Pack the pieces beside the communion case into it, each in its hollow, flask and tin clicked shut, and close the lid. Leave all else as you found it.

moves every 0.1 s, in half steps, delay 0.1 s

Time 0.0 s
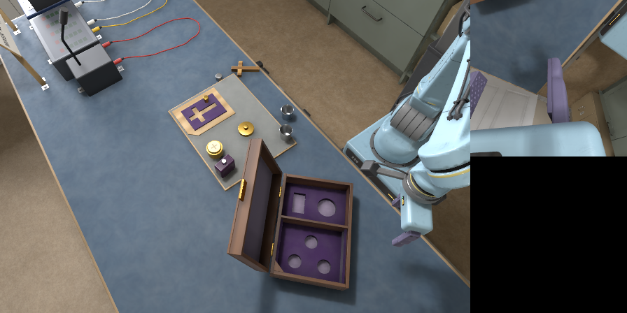C564 R568670300490599494523508597072e613616374

hold
R494506510501500503500
R483514528502502505492
R471522551503506510500
R461530568506508513500
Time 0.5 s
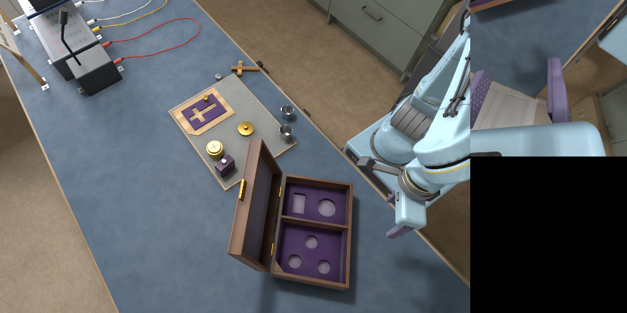C564 R564673306486599496525508597064e615616376

R454534579507508516500
R451538582508508518500
R452538584508510518500
R451538586510510519500
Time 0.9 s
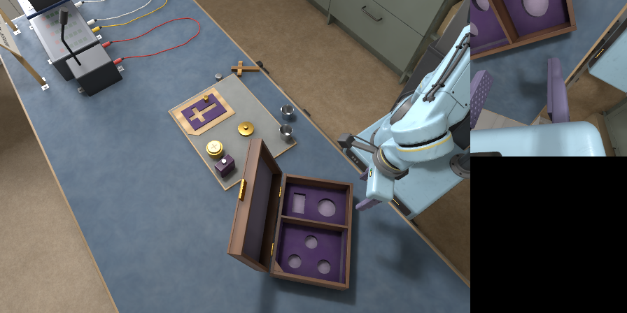C564 R554682324473596503530506595064e620616382

R451536586509510521500
R451536586509512521500
R451538586511512521500
R450538584512510520500
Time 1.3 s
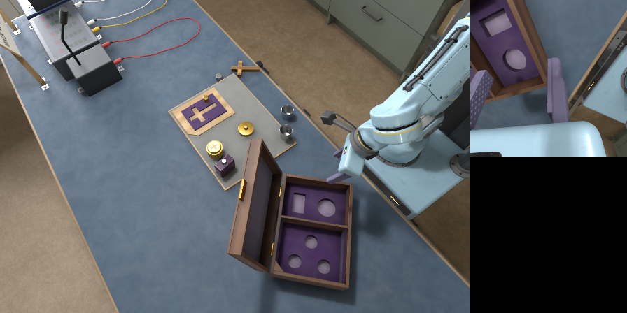C564 R543690343460591513538504592064e623616385

R452536584512510520500
R451536586512512520500
R451536586512512520500
R452536584511510517500
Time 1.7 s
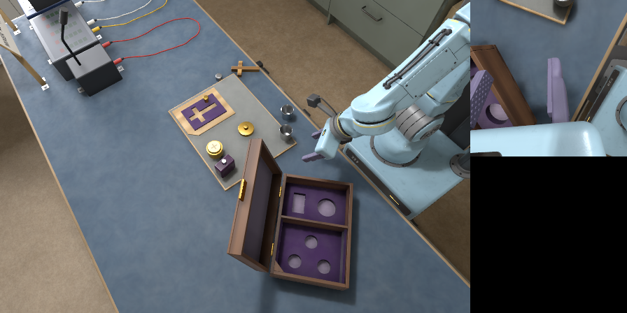C564 R533698362449583524545502589064e621616383

R458534576509508514500
R462530569508508512500
R468524554507506509500
R476518540505504508500
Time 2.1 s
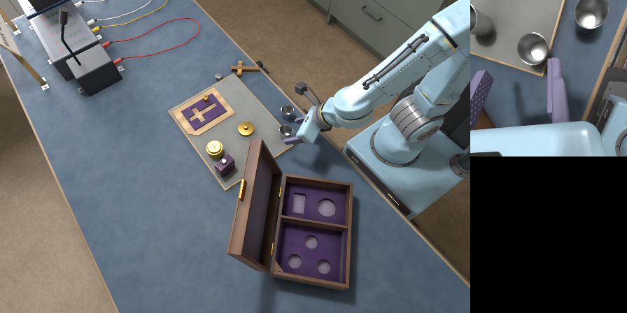C564 R525705377444576532550500586064e614616381

R486510525
R494504510
hold
hold
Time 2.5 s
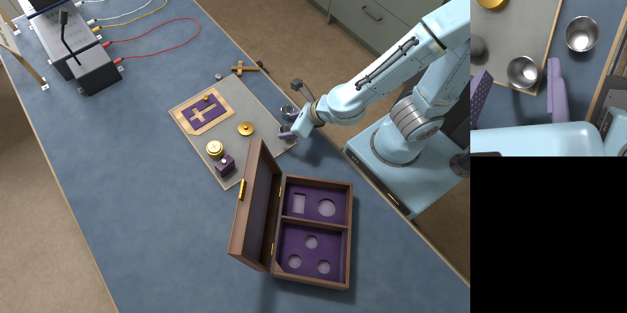C564 R523706380443575534551500586064e612616381

R499502497502500501496
R491514490
R482528485500500500483
R486528486
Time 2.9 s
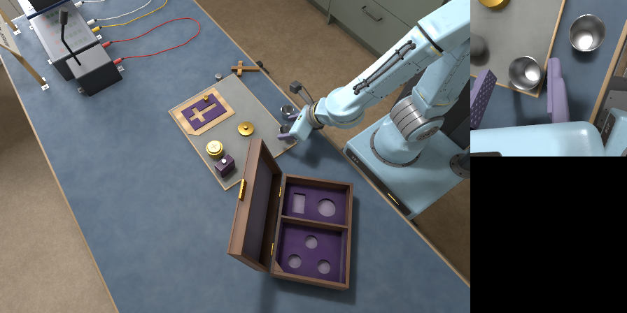C564 R521709378443574534551500586053e608616379

R496522494
R501512498
hold
hold
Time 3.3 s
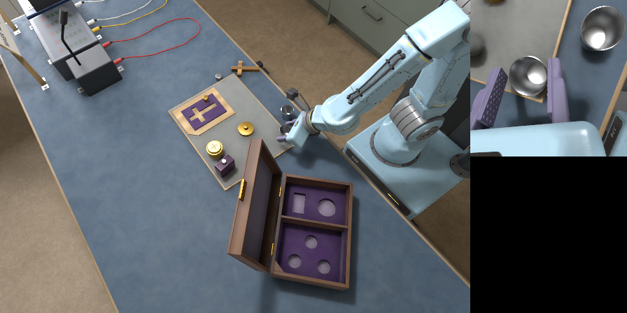C564 R520712377442574534551500586046e604617378

R500500500500500500484
hold
hold
hold
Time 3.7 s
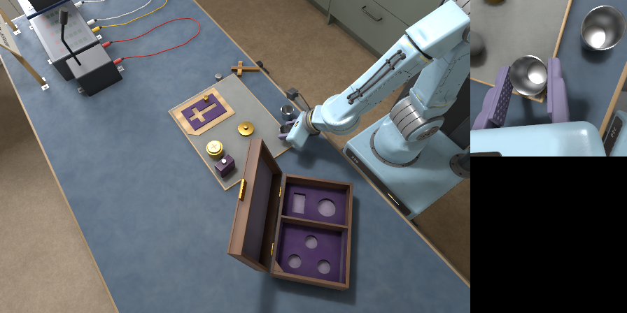C564 R520712377442574534551500586037e604617378

hold
R500500500500500500492
hold
hold
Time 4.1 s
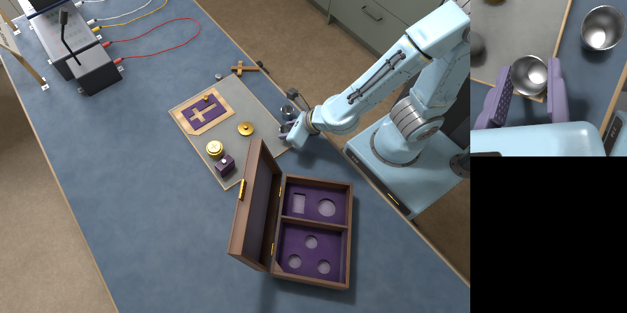C564 R520712377442574534551500586036e604617378

R500476500500498500500
R501450496500492500500
R510428487500484500500
R518420470500478500500
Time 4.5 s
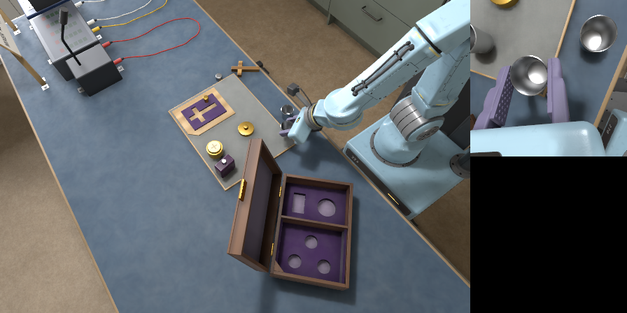C564 R521703376441574531545500589036e614616381

R533442444500474500500
R539472416500470500500
R530492400500468500500
R516498393500466500500
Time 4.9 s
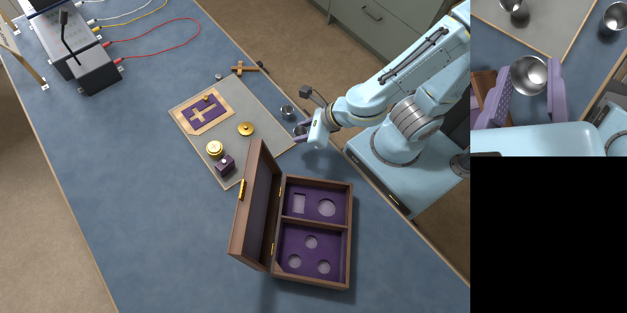C564 R528694359435574517525500597036e624616384

R501502387500464500500
R496502385500464500500
R495502386500464500500
R494502388498464499500
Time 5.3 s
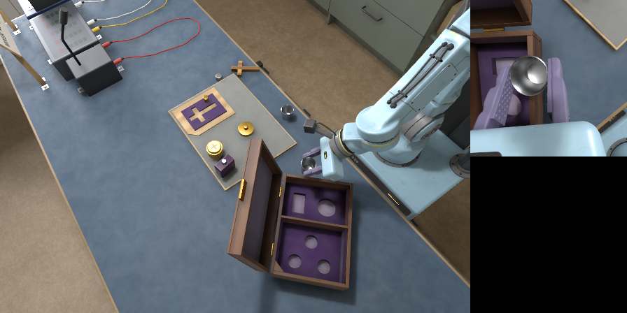C564 R528694335433574499498499600036e617616380

R490502387498464499500
R488500388500464500500
R482500388500466500500
R474502389497466501500
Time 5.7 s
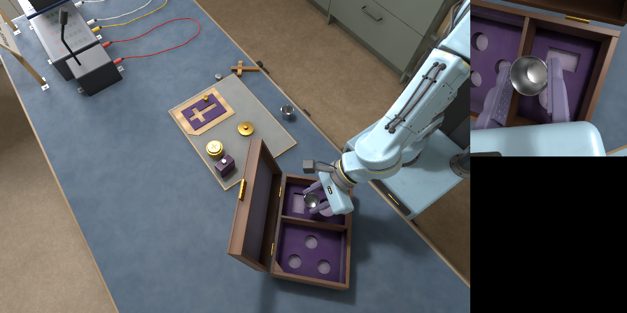C564 R525694310436575482472499596036e606617372

R465502396497468501500
R459504400498470499500
R460518416498474499500
R468532434499478502500
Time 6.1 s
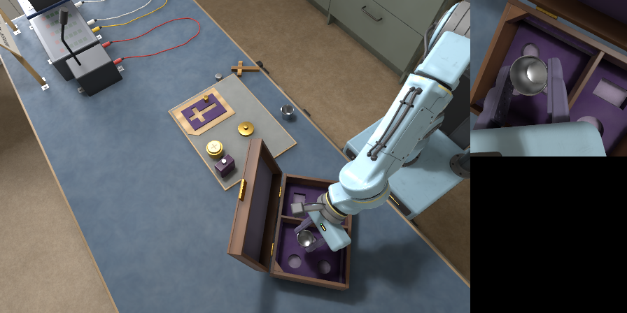C564 R517696289442575468452500588036e592621362

R480538462499484502500
R491540484500490500500
R496524499
hold
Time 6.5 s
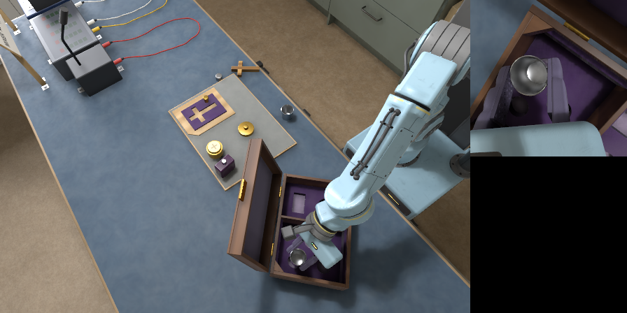C564 R515703283444574463444499583036e586624357

R500500500
hold
R500502500
R497512503499500497500
R494524504499498497500
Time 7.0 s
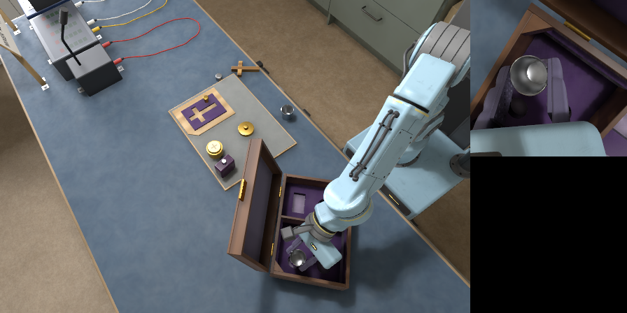C564 R515704283444575463445500583036e586624357

R494530504499498497500
R497528501
R500526500
R500520500
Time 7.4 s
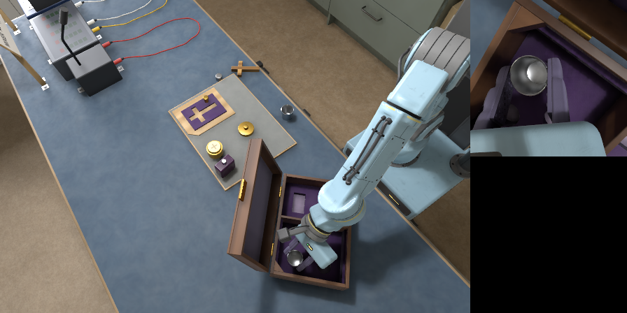C564 R514711284446575462444501583036e584625354

R499510502
R499504502
hold
hold
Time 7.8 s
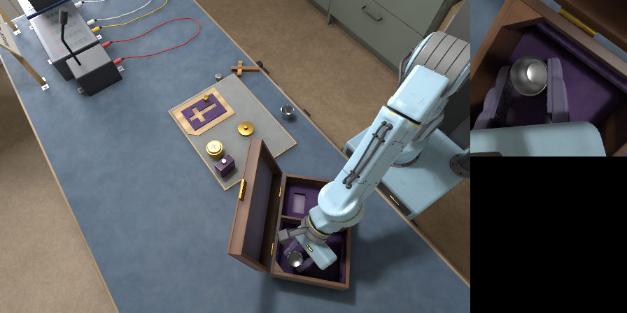C564 R514712284446575462444501583036e584626353

R499500502500500500510
R499500502500500500504
hold
R497496501
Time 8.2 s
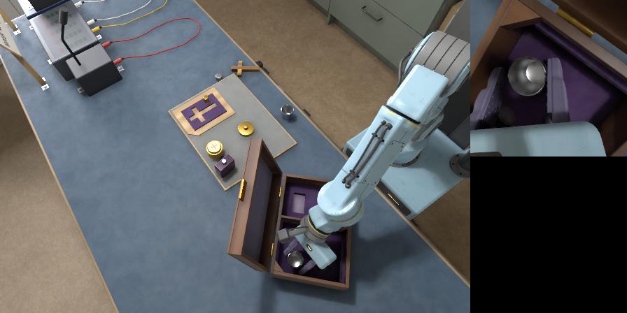C564 R514712284446575462444501583040e584626353

R497480501
R499456502
R505432510499502504524
R513418527495504507500
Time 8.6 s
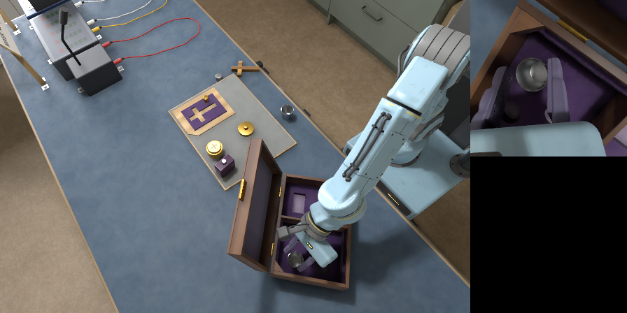C564 R514703285445574462444501583043e586624359

R526428549495504509500
R536458574495506509500
R538482590496506509500
R535492597497506507500
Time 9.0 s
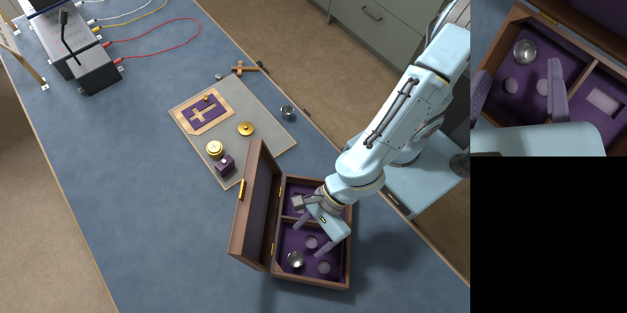C564 R521692300438569461447501585064e602618370

R530498600495508507500
R521500596495508507500
R514502585498506506500
R506502562
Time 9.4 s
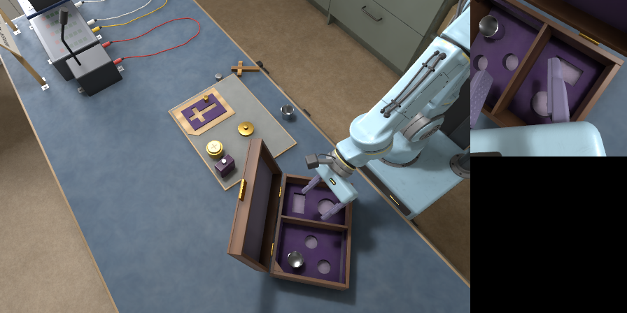C564 R526692321433564462452501587064e617616380

R503502542499504502500
R501502535e525500497
R501500535499502502500e528502487
R500500534499504502500e528502487
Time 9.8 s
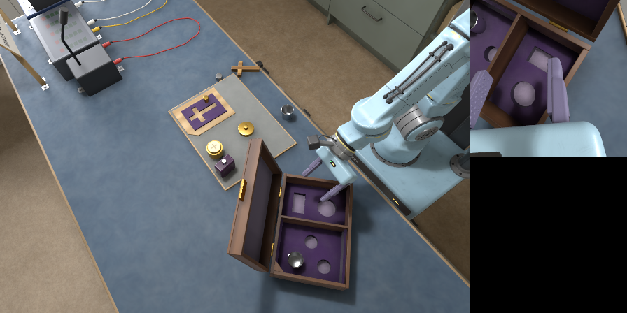C564 R527692329432563463453501588064e623616380

R502500544499504502500
R503500570499504502500
R503500596499506502500
R504500607500508500500
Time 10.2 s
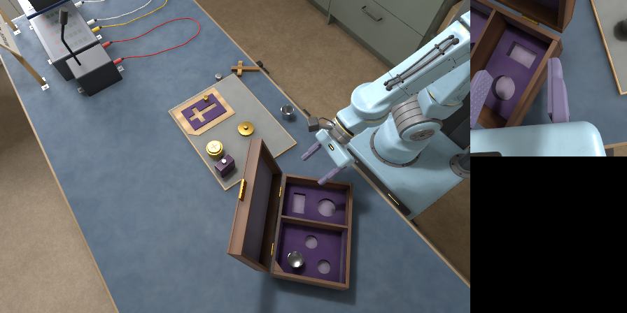C564 R527692344429562465456501590064e630617380

R501502608501508498500
R497502606501508496500
R489502605504508495500
R475502602505508493500
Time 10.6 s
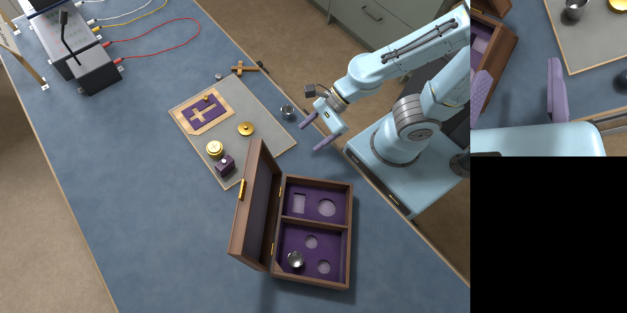C564 R527692368429564470461500592064e633617381

R464508598503508493500
R463522595503508493500
R470538589503506493500
R482546574502506494500
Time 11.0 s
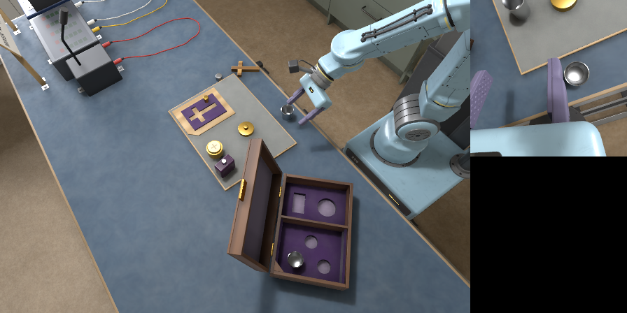C564 R520697389431568475466500594064e620616383

R491546561501504496500
R500538545501504496500
R501528530
R501514513
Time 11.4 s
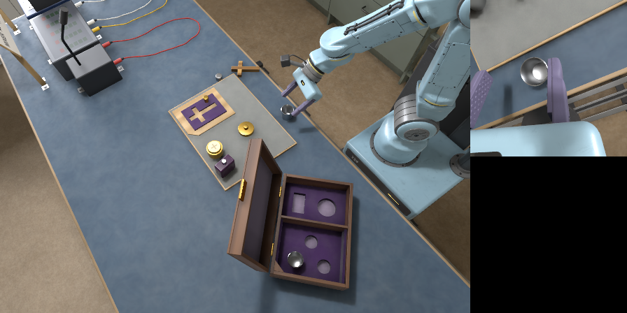C564 R520705399433570477469501595064e610616386

hold
hold
R497516490502500501494
R496530481502500501485
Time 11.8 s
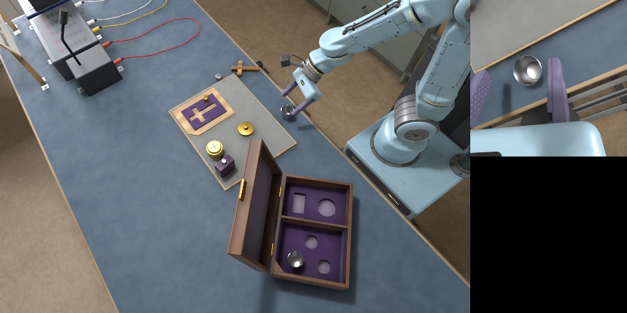C564 R519707399433570478469500595064e609616386

R496534483
R499528491500500500492
R500522494
R501514496
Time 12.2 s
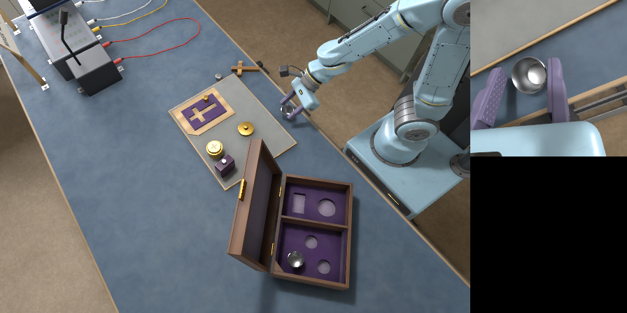C564 R519713396433571478469500595047e604617387

hold
R500502500
hold
R500500500500500500484
hold
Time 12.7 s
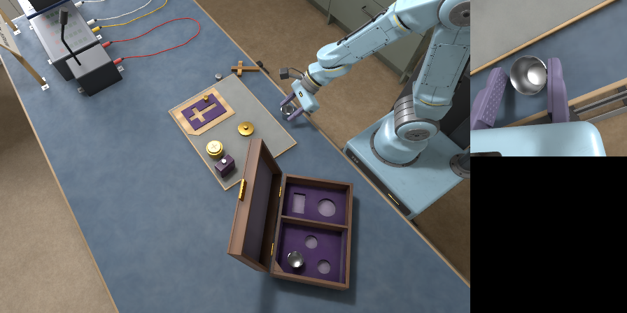C564 R519714396433571478469500595047e603617387

hold
hold
hold
hold
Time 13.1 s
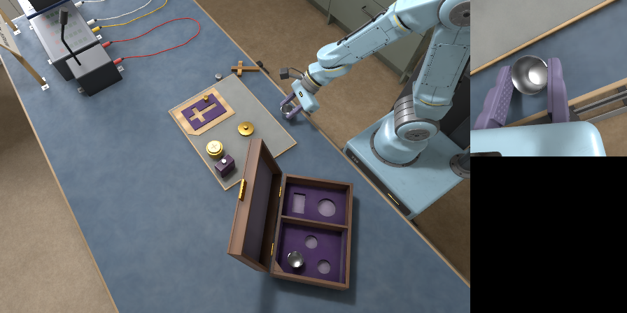C564 R519714396433571478469500595036e603617387

R500500500500500500492
hold
hold
R500478500500498500500
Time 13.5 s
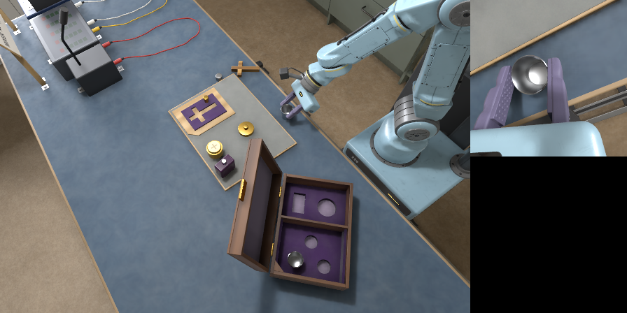C564 R519714396433571478469500595036e603617387

R501452498500494500500
R504428495500490500500
R506414490500486500500
R521414474501484498500
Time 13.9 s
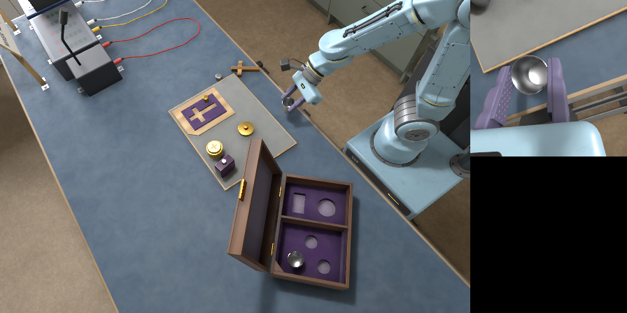C564 R520700395434570473462499592036e615616384

R535428454499482497500
R545456429498480499500
R547484411500478500500
R539498399500476500500
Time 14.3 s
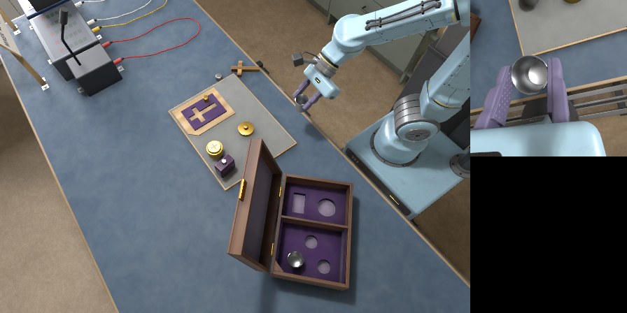C564 R529689380439571464449500586036e630617381

R528500395498476499500e523504492
R516502393498478499500
R510502392500478500500
R508500391500476500500
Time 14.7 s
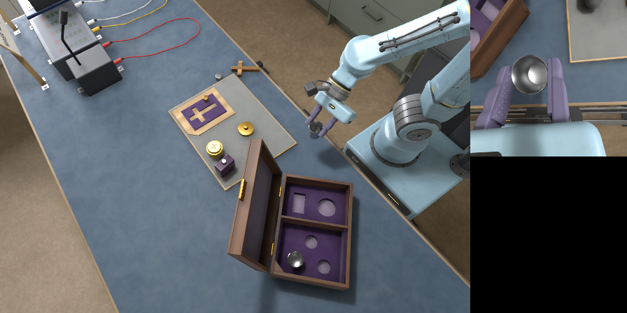C564 R533689357446571454435500576036e633617380

R505500393498474499500
R506500391498474499500
R504500390498476499500
R502500391498476499500
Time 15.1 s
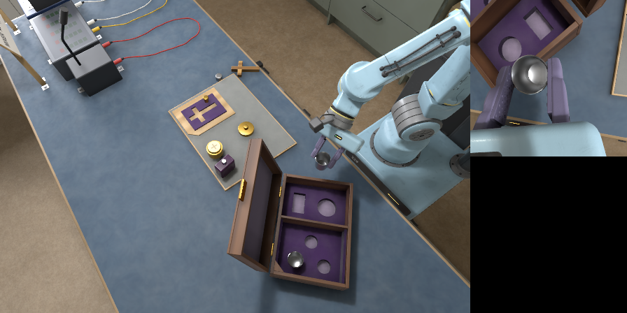C564 R534689333456571445422500562036e626616380

R495500393498478499500
R486500394500478500500
R479500395500478500500
R468506400498478499500
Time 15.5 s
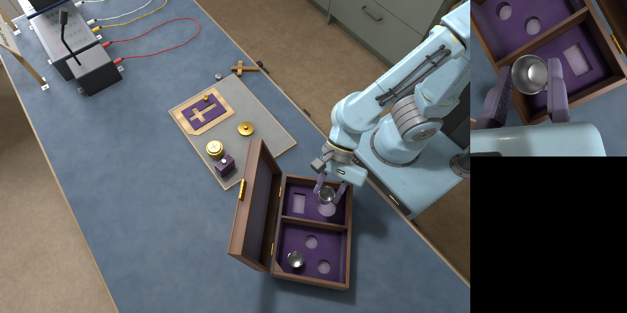C564 R531689309466571438413501549036e611616378

R465516407498480499500
R470538428498484499500
R480554453497486501500
R487554478499490502500
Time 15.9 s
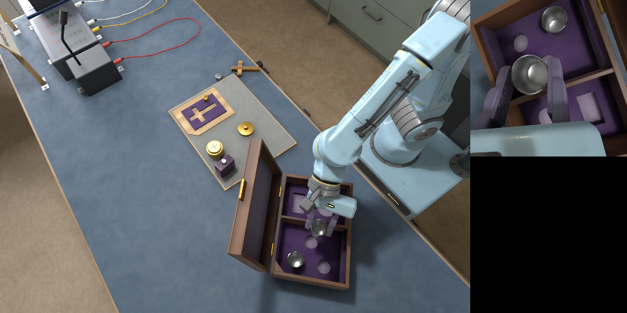C564 R525697293475571434407501536036e592620372

R494544493500494500500
R500526500
hold
hold
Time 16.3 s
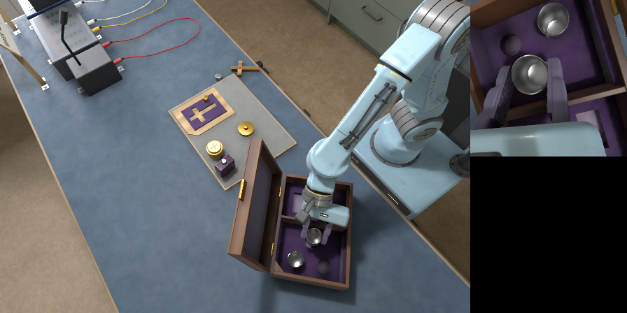C564 R525703292477571433406501534036e587621371

hold
R496512499
R496524499
R496530499e470510505
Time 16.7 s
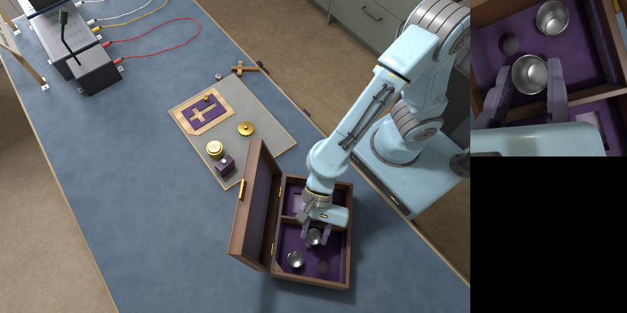C564 R524706292477571433406501534036e584622371

R500528500
R500526500
R500520500
R495516502
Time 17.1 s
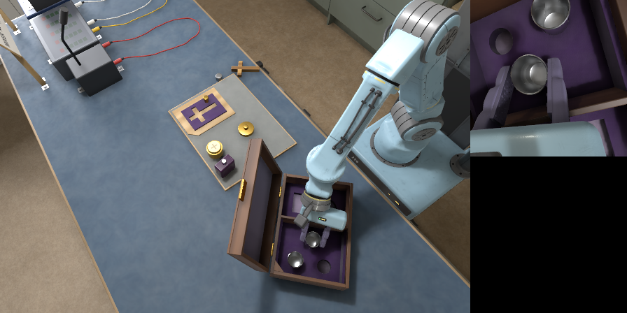C564 R525711292477571433406502534037e579624372

hold
R495502502501502503504
hold
hold
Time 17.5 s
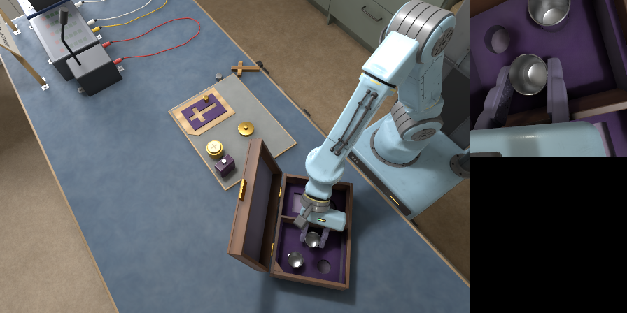C564 R525712292477571433406501534036e579624372

hold
R500500500500500500500
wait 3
R498500499500500500510
R498500499500500500504
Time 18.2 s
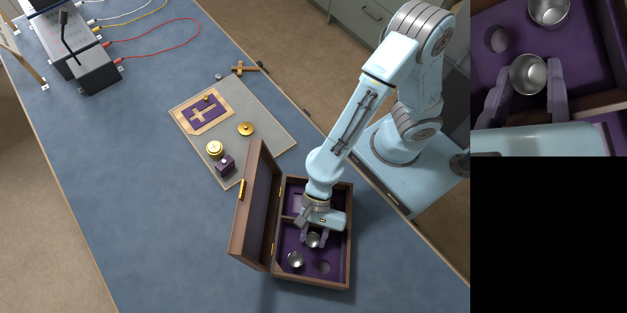C564 R524712292477571433406501534037e579624372

R500500500
hold
hold
R497498501
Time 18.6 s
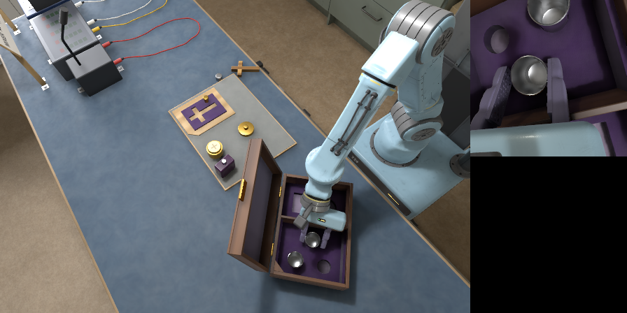C564 R524712292477571433406501534040e579624372

R495486502
R497462501
R503442508500502500524
R509430531502510501500
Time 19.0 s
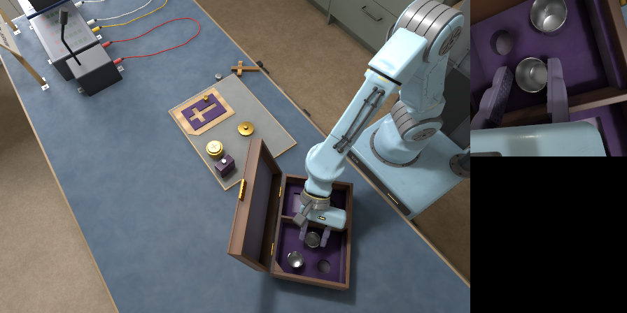C564 R524705293477571433406501534041e585622372

R512438556502514501500
R516464581500516500500
R507490597500518500500
R496498604500520500500
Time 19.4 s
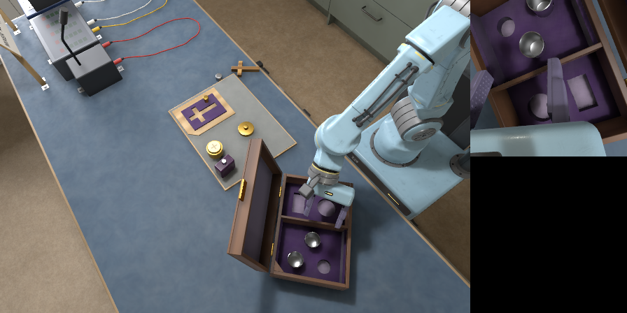C564 R527696310469571437411501545064e603617377

R482502602500520500500
R469504602500520500500
R463502601502520501500
R457500599502520501500
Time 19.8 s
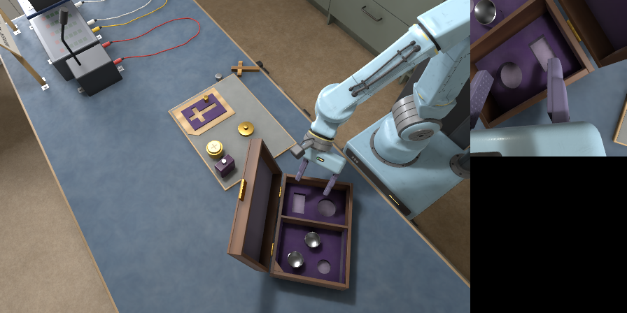C564 R521696332459571442419501558064e609616380

R453500598500520500500
R447502593500520500500
R437502585500520500500
R423504571500520500500
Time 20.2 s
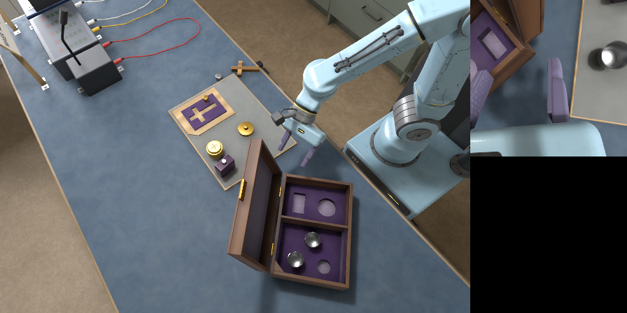C564 R510696353451571449428501570064e604617382

R420510561502518501500
R436522554502514501500
R454530546499512502500
R470530538499510502500
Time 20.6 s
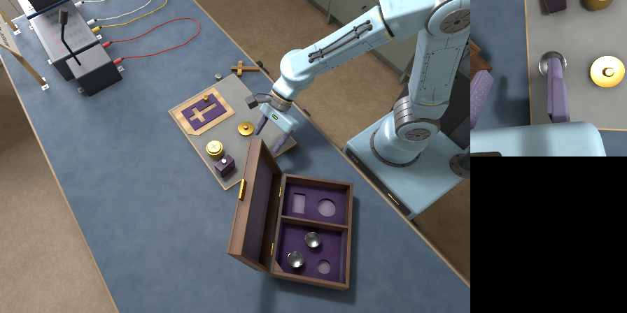C564 R496700365445571455437501577064e591619385

R485522527
R496512511500502500500
hold
R501500498
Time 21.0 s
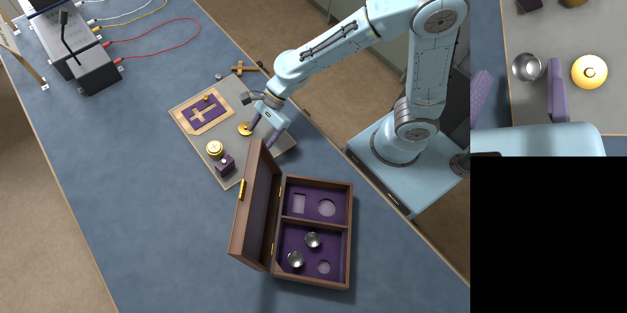C564 R494703369444571456439500579064e588620386

hold
R499504497502500501492
R497518486
R497528480500500500488
